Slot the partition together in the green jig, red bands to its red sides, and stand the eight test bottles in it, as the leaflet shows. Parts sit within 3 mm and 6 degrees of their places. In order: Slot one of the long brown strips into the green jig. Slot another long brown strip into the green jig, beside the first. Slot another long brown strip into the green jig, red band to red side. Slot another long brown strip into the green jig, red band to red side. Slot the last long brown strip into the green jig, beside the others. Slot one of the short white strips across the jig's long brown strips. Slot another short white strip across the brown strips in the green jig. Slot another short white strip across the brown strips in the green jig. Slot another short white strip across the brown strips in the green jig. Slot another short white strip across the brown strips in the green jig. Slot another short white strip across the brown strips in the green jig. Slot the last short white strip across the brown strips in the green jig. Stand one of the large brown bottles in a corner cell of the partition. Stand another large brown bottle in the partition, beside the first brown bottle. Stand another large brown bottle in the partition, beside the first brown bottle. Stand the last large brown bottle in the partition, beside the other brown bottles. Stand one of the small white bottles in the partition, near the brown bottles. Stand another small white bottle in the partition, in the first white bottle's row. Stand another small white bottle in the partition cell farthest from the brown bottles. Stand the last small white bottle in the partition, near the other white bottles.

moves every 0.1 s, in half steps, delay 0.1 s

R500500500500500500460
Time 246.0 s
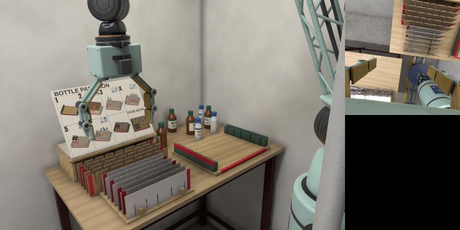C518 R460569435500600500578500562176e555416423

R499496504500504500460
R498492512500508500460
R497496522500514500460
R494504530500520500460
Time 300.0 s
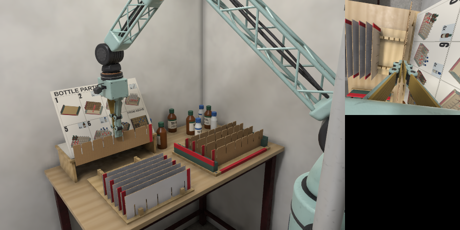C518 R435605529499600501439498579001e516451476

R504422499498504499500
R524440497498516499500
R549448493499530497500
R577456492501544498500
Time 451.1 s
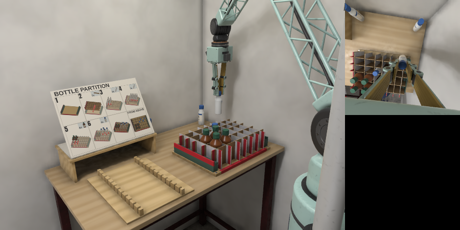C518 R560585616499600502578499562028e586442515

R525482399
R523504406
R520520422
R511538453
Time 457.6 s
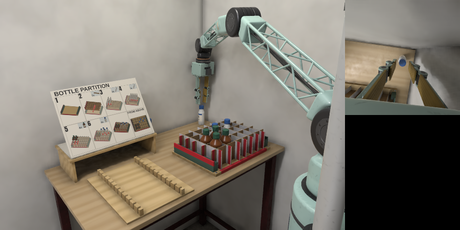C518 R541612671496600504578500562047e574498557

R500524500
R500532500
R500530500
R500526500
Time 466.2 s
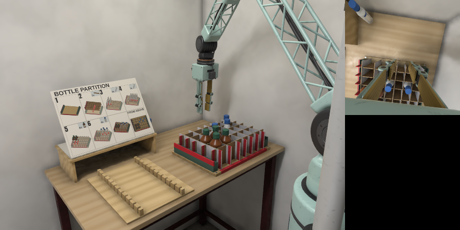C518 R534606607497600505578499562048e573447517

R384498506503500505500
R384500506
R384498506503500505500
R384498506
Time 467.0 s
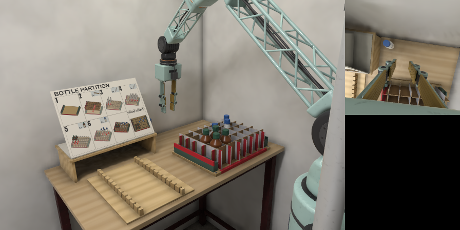C518 R486605610495600508578499563048e547460518

R388506507
R405518506
R429528506503500505500
R461534504
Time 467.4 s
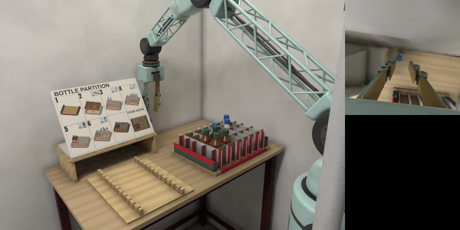C518 R464607611495600508578499562048e534470520

R487532500
R502522501
hold
hold
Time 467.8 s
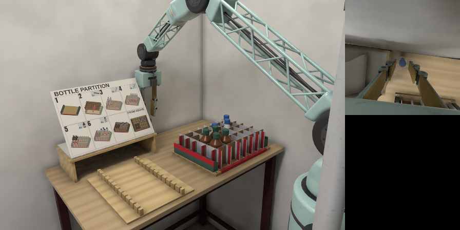C518 R461613611493599509578500562048e531474521

R500500500
hold
hold
R502512501
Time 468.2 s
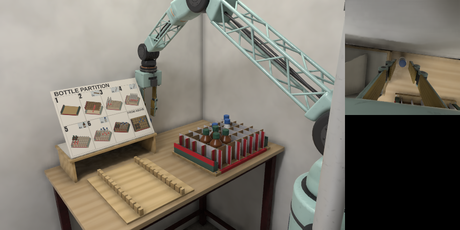C518 R461613611493599509578500562048e531474521

R502524501
R500532500
R500530500
R500526500
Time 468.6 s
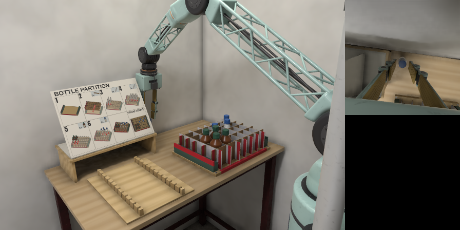C518 R461617611493599509578500562048e530476522

R500522500
R500510500
hold
hold
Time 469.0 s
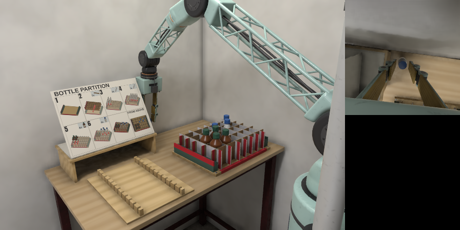C518 R461621611493599509578500562048e530478523

R500500500500500500472
hold
hold
hold
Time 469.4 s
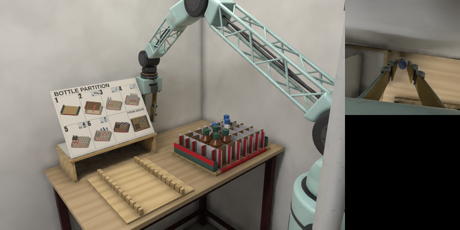C518 R461621611493599509578500562030e530478523

hold
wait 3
R500484500
R501466498
R504448495
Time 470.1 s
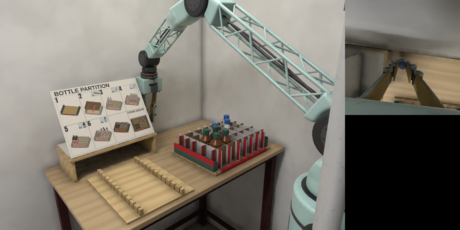C518 R461620611493599509578500562028e530477523

R510444495
R532448492
R557450487
R580456482
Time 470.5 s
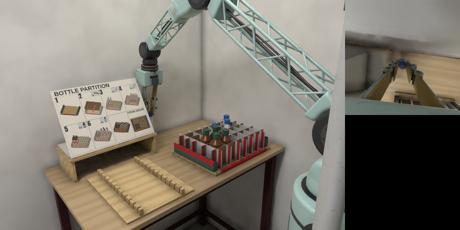C518 R464609610493599510578500562028e533470519

R594458479
R600464479
R602466477
R600468479
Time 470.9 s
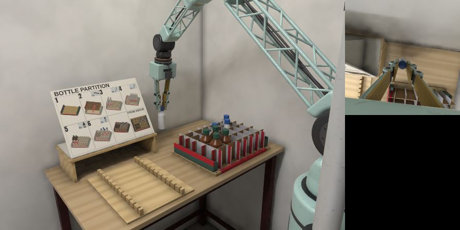C518 R483601606491599510578501562028e546456514

R601468477
R602468477
R602468477
R602468477
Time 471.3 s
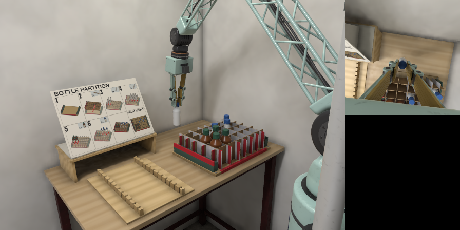C518 R504594601491599510578501562028e560444508

R600470479
R600470479
R602470479
R602470477
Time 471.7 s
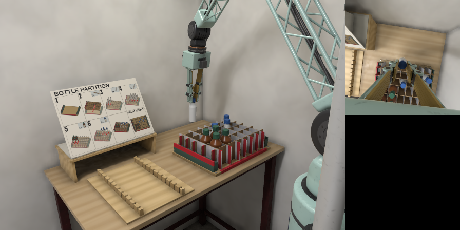C518 R525588597491599510578501562028e573435501

R598476478
R587488480
R570504486
R540526492
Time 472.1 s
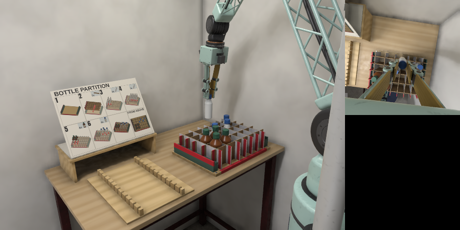C518 R545583592491599510578501562028e584428494

R516542497
R502544501
R500534500
R500518500
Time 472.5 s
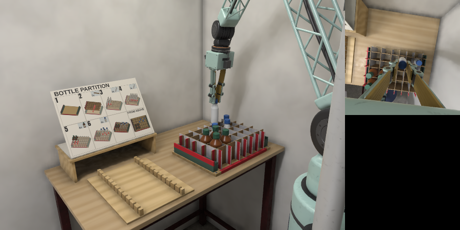C518 R551590591492599509578501562028e585430497

hold
hold
hold
hold
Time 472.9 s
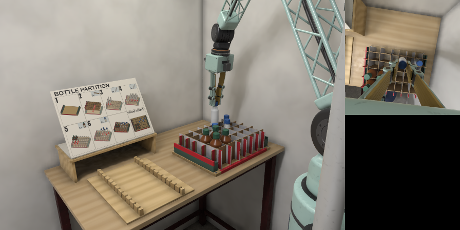C518 R551593591493599509578500562028e585431499

R500508500
R498514499
R498520499
R500520500
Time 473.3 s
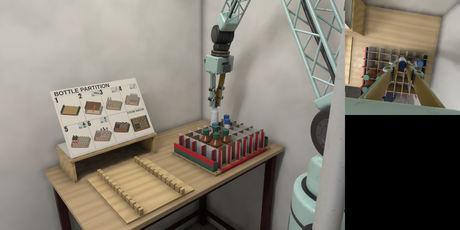C518 R551595591493599509578500562028e584431500

R500528500
R500536500
R500546500
R500552500
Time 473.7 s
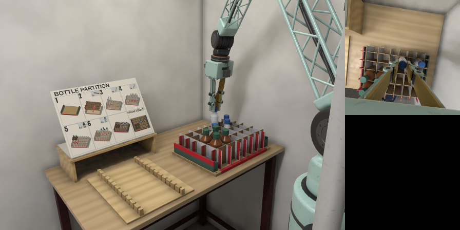C518 R551602591493599509578500562028e583434503

R500554500
R501552498
R500544500
R500534500
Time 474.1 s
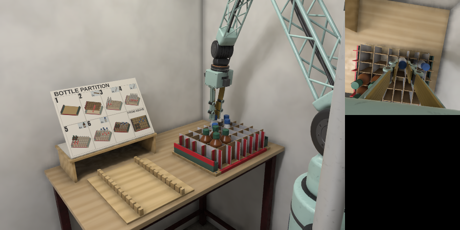C518 R551613590493599508578500562028e581439509

R500522500
R501512498
R500506500
R500504500
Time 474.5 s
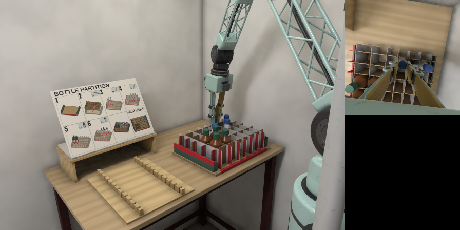C518 R551617590493599509578500562028e580441513

hold
hold
R500500500
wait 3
R500500500500500500512
hold
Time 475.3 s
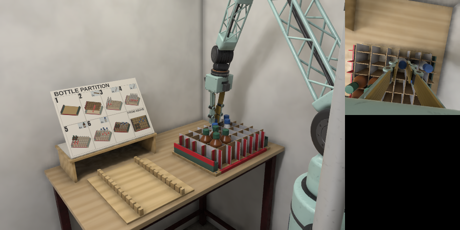C518 R551617591493599509578500562028e580441513

hold
hold
hold
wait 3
R500484500
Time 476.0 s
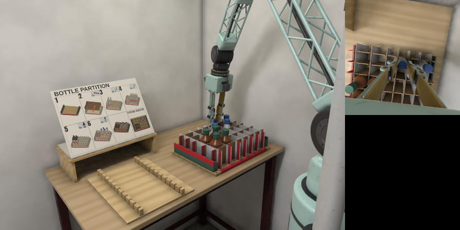C518 R551617591493599509578500562040e580441513

R500464500
R501436496
R503418491499500497500
R511412474497500497500
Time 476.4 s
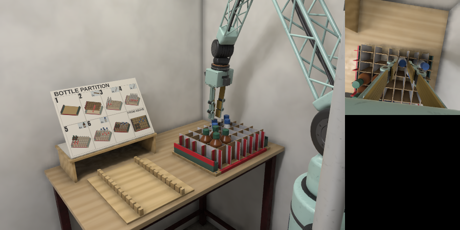C518 R551608590493599509578500562040e582438508

R517416455495500496500
R524430434491500495500
R529444421490500492500
R531460420490500492500
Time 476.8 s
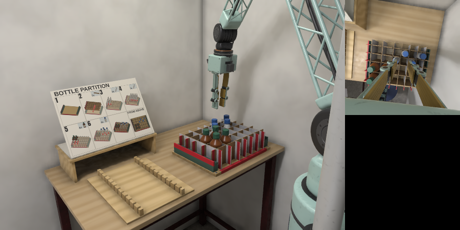C518 R555591579495600506578500562040e586428494

R529470427490500492500
R520480446489500494500
R512488464491500495500
R508496484
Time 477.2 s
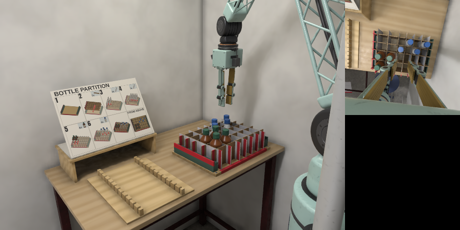C518 R560586566499600502578500562040e589421482

hold
R500502500
hold
hold
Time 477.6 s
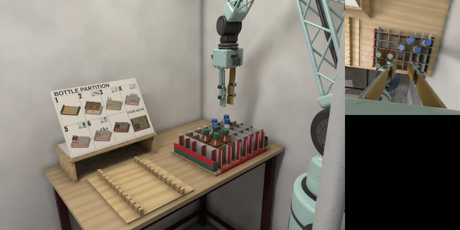C518 R560585565500600500578500562040e589421482

hold
hold
hold
hold
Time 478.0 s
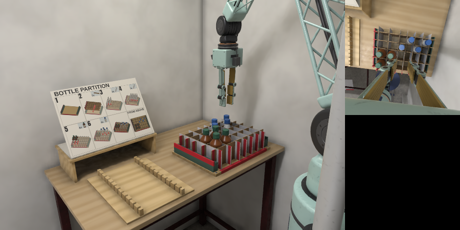C518 R560585565500600500578500562040e589421482

hold
hold
hold
hold
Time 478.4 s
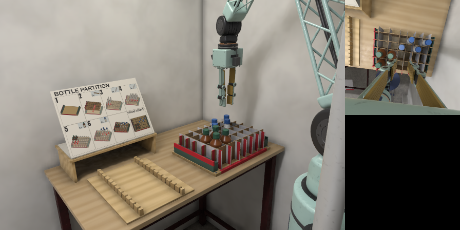C518 R560585565500600500578500562040e589421482

done
